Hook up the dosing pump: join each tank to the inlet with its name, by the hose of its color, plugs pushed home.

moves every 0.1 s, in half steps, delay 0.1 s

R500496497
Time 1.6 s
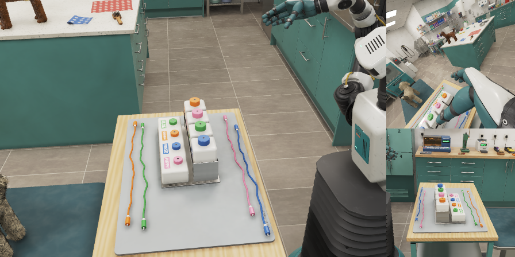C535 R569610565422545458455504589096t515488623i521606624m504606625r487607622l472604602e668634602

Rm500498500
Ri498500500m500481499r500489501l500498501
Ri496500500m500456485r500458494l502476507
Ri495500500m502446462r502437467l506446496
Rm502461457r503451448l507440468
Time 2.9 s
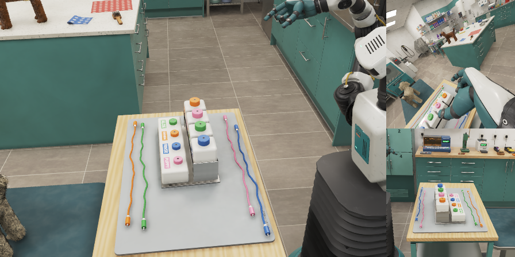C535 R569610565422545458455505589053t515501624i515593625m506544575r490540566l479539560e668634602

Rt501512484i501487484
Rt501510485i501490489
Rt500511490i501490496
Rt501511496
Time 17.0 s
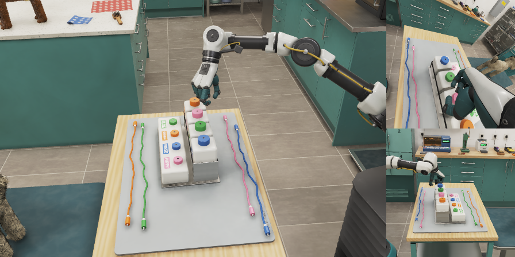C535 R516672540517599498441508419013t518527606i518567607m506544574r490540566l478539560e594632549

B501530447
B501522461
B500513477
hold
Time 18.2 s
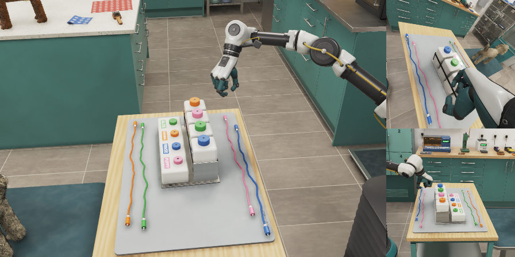C535 R530672552517598495430508429013t518527606i518567607m506544574r490540566l478539560e611632550

R512516513493518498500
R519524521490526498500
R520532525487532498500
R520536525487534498500
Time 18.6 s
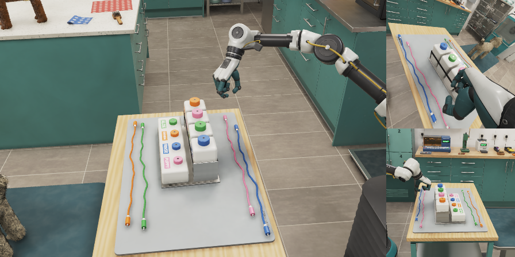C535 R532676555517598488421506439013t518527606i518567607m506544574r490540566l478539560e616632554

R519538526487536498500
R519538524485536498500
R519540524485534498500
R520546525485534498500
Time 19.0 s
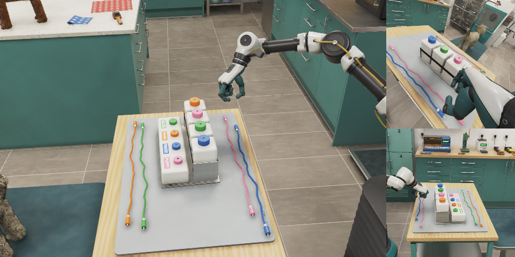C535 R535685561514595473408502460013t518527606i518567607m506544574r490540566l478539560e625633563

R520550525485534498500
R520558525483532499500
R519566524483532499500
R516580518486526499500
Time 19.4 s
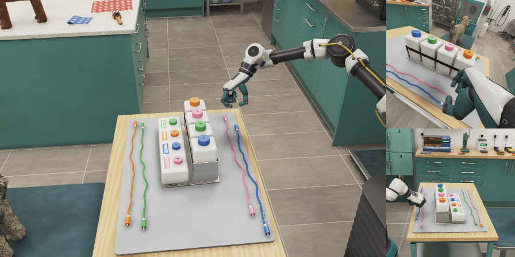C535 R538697566507591459401500483013t518527606i518567607m506544574r490540566l478539560e633640571

R514586512489520499500
R508574506
R506552500
R503524497
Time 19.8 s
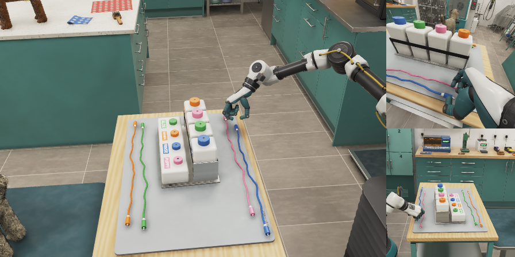C535 R540713568503588452400500495013t518527606i518567607m506544574r490540566l478539560e637650576

R503506497
R503496497
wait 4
R502494496
hold
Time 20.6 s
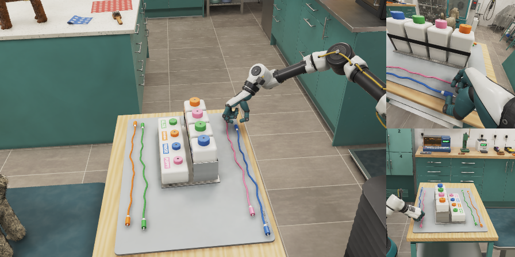C535 R539716568503588453400500495013t518527606i518567607m506544574r490540566l478539560e636650576

R503494497
hold
hold
R504504499
R504512499501500501500
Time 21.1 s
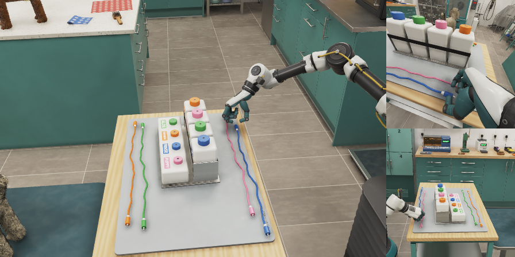C535 R539716568503588453400500495013t518527606i518567607m506544574r490540566l478539560e636650576

R503520500503498500500
R503524500
R503520500
R503514497
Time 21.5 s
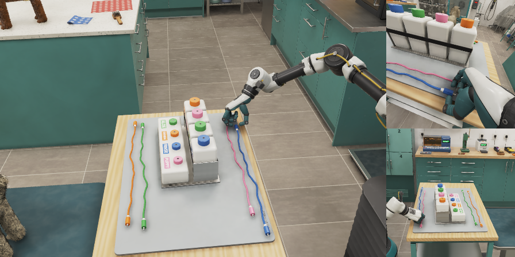C535 R539721569503589454400500494013t518527606i518567607m506544574r490540566l478539560e635651575

R503504497501500501500
hold
Ri499500500
Rt500505500i500496500
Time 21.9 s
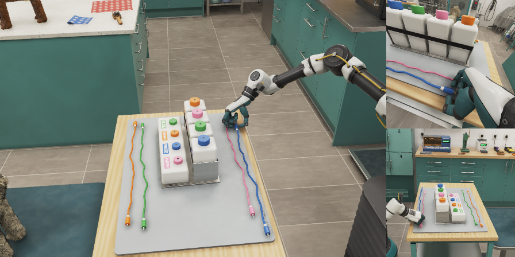C535 R539722569502589454400499494013t518527606i518567607m506544574r490540566l478539560e634652575

hold
Ri500495500
Rt500502500i500495500
Ri500500499
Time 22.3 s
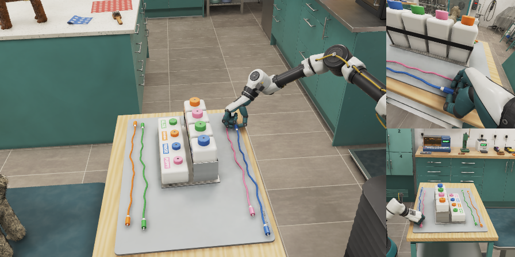C535 R539722569502589454400499494008t518532606i518565608m506544574r490540566l478539560e634652575

Rt500501500i500500499
Rt500500499i501495498l501500499
Rt501508495i502487495m500500497r500500498l501500498
Rt502517490i504479489r500500497l501500497
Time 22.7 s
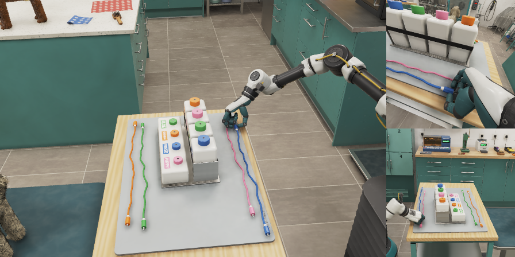C535 R539722569502589454400499494006t518533606i518565607m506544574r490540566l479539560e634652575

Rt503523486i505477485m500500497r500500497
Ri505479486m500500497r500500497l501500497
Rt503521488i505480488m500500497r500500497
Rt502517490i504482490m500500497r500500497l500500498
